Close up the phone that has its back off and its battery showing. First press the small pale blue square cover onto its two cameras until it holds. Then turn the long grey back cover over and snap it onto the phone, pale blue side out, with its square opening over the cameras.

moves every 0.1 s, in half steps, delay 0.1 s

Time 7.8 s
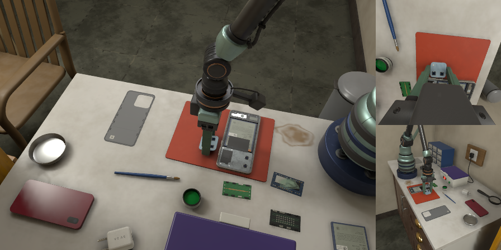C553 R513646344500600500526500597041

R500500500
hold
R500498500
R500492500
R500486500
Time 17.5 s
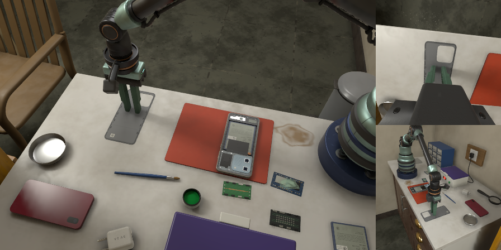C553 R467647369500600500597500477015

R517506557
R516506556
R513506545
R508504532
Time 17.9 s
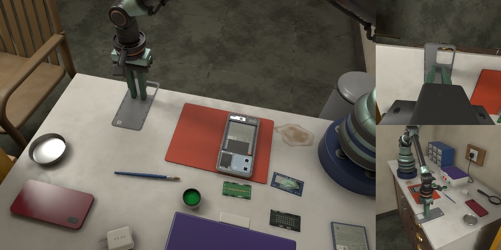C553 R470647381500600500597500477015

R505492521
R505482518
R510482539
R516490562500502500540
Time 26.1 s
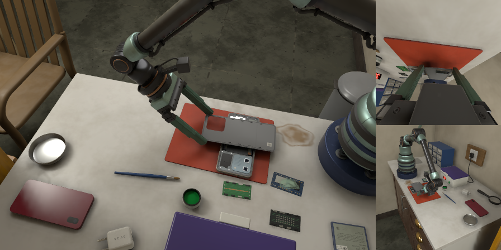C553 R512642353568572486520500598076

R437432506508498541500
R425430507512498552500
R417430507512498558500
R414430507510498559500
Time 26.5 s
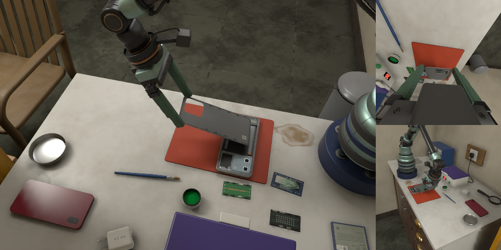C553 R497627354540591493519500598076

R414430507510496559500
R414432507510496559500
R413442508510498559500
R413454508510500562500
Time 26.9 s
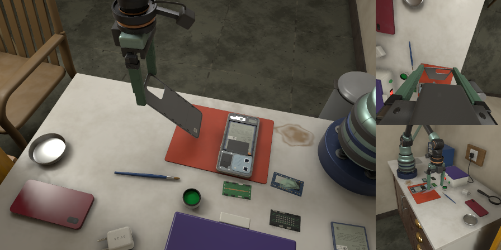C553 R478612355496600501516500599076

R415470511510500562500
R417484512510500562500
R417492512510500562500
R420494512510500562500
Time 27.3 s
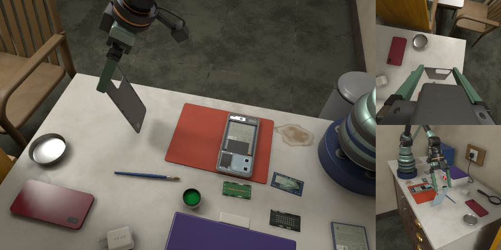C553 R459606358451587508516500599076

R424498514510500562500
R434504512510500559500
R459514508507500542500
R486524503505500524500
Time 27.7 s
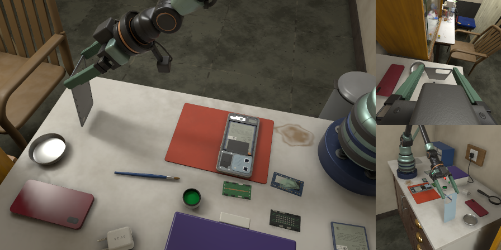C553 R445607360419558513516500599076

R507520498
R524516495500500500500
R542514493498500493500
R559522490497500489500
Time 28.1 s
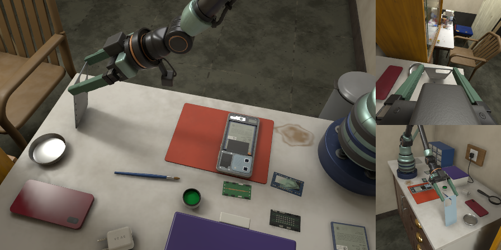C553 R447610360416552514516500599076

R565528489498500487500
R566534488498500487500
R563538488498500487500
R559540490498500487500
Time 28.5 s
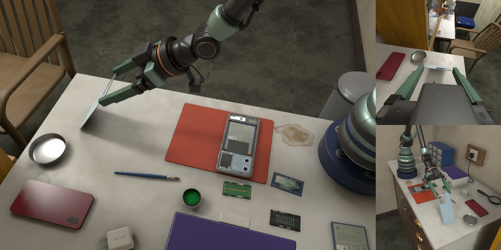C553 R462617357421559513516500599076

R556546490498500487500
R555550491498500487500
R552552491498500487500
R548554493498500487500
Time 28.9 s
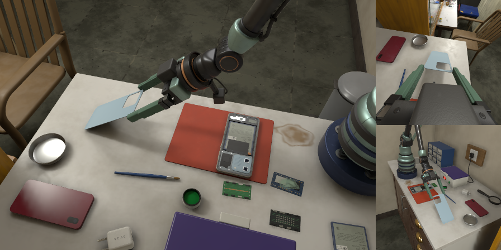C553 R474627355426567512516500599076

R542558493497500486500
R537560493498500487500
R527556495497500489500
R517548497498500490500
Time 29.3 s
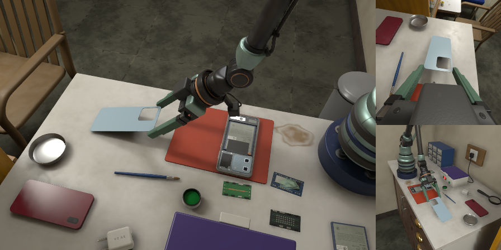C553 R483639354433573511516500599076

R508534500498500493500
R504520501
R501508501500500497500
R500502500500500497505
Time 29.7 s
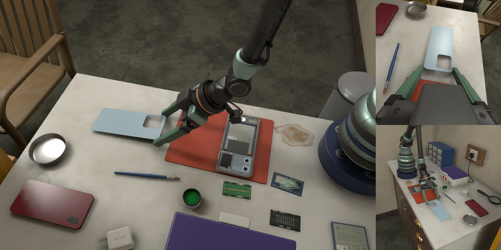C553 R485646354436576510516500599076

hold
hold
hold
R499500501
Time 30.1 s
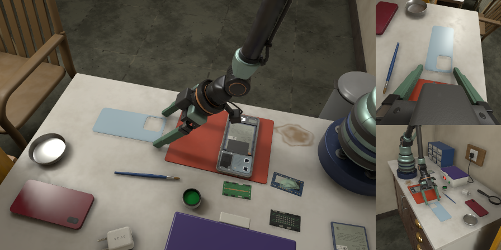C553 R485646354437577510516500599080

R490494502498500493500
R480486503497500483500
R466486507495500470500
R456490508493500458500
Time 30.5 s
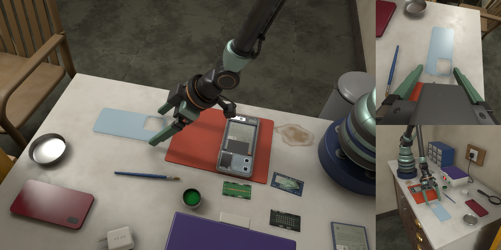C553 R482644354444582509516500599080

R454494509493500452500
R458500507491500451500
R461502507493500455500
R462502505493500461500
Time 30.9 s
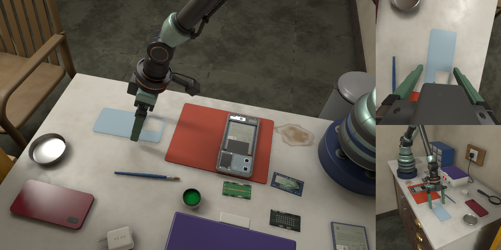C553 R472643356476597504516500599080

R468502505493500466500
R476504505496500475500
R486504503497500486500
hold
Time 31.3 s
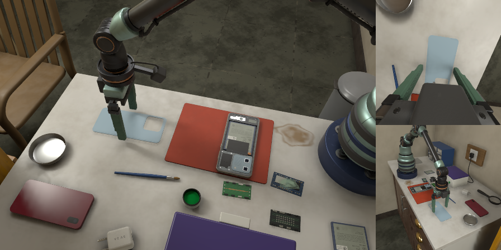C553 R466644357499600500516500599080

R497500500500500500500
hold
hold
R500502503500504500500
R500506506500508500500
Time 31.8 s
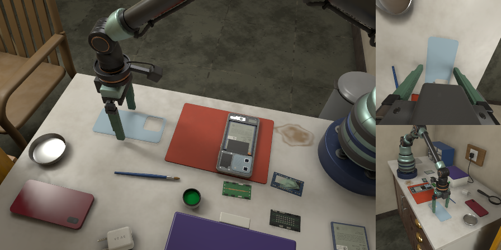C553 R465645357500600500516500599080

R500510506500508500500
R499512501
R500510500
R500508500
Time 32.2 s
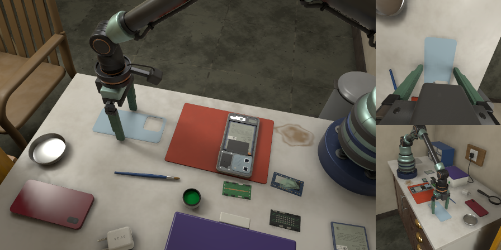C553 R465647358500600500521500598080

R500506500
R500504500500500500493
hold
hold
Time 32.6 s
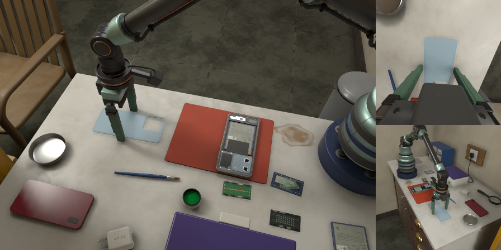C553 R465648358500600500521500598076

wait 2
R500496500
R501484499
R517468497500512500500
R541456492500530500500
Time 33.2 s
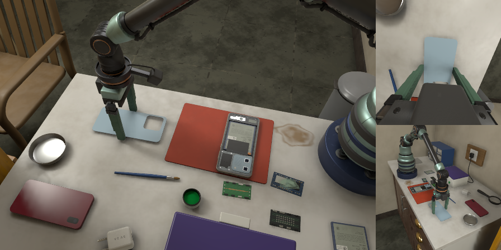C553 R465646358500600500521500598076

R563464488500546500500
R580484485500556500500
R587496483500560500500
R587500483500562500500
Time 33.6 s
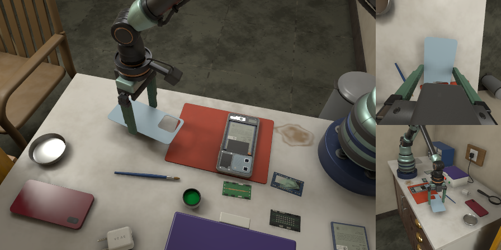C553 R478639355500600500550500586076

R587502483499562499500
R589502482499562499500
R590500483499562499500
R589500485500562497500
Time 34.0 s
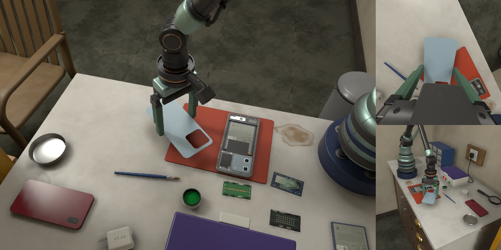C553 R497639352499600500584501554076

R589502485500562497500
R587502483499562499500
R584506483499560499500
R577512485499556499500
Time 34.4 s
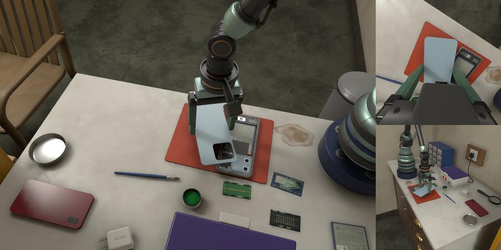C553 R517639348499600500599501510076

R560516488499544499500
R539518493499528499500
R520514497499514499500
hold
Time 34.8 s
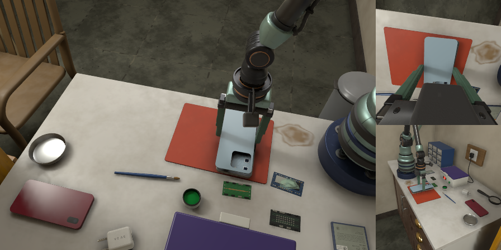C553 R530642346499600500597501477076

hold
R500500500
R500504500
R500508500500500500500
R499508501
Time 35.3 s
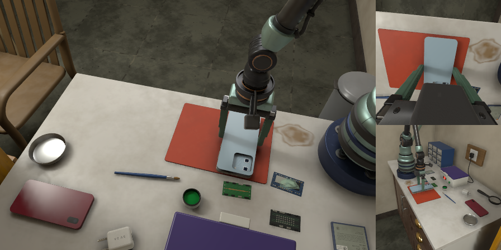C553 R531644345500600500597500475076

R500506500
hold
R500502500500500500505
hold
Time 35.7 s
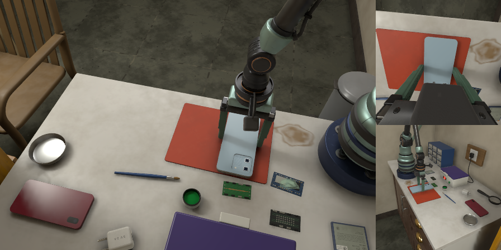C553 R531644346500600500597500475076

hold
hold
hold
R500494500
R500488500
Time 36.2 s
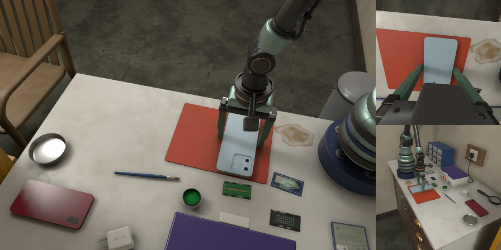C553 R531645346500600500597500475080

R500490500
R500496500
hold
R500500500500500500460
R500500500500500500460
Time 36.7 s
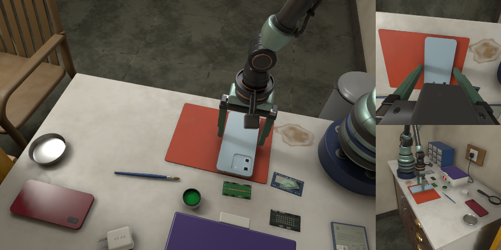C553 R531643346500600500597500475080

R500500500500500500460
R500500500500500500461
hold
hold
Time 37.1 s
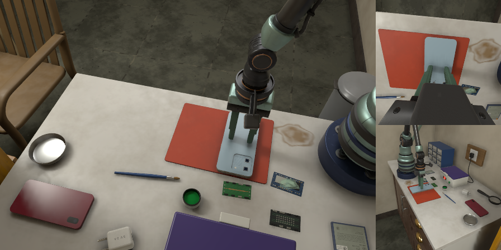C553 R531643346500600500597500475030

hold
R500504500
R500508500
R500510500
R500510500
R500512500
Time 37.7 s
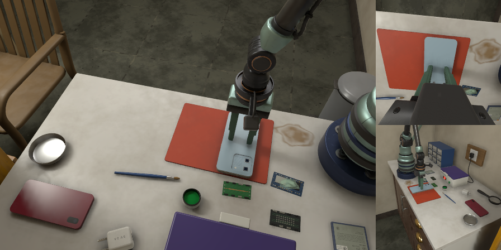C553 R531644346500600500597500475030

R500514500
hold
hold
R500500500
R499484501
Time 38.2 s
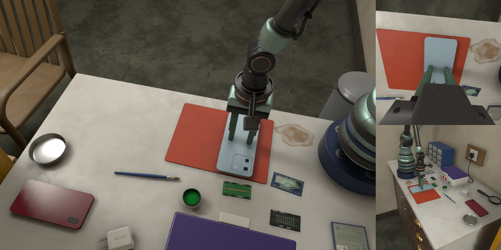C553 R531644346500600500597500475030

R493452502
R484424502500500500540
R477416504500500500540
R476420505500500500540
